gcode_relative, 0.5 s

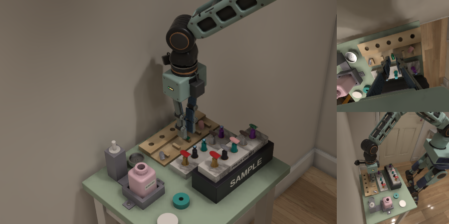R 582 243 50, -1 0 -100, 28 -96 0, 19. Base. Camera -366 782 990, 69 -36 -63, -49 -87 -4

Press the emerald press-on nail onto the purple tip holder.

G91 G1 X0.6 Y0.2 Z-17.4 A0.3 B-0.1 C4.0 S18.9
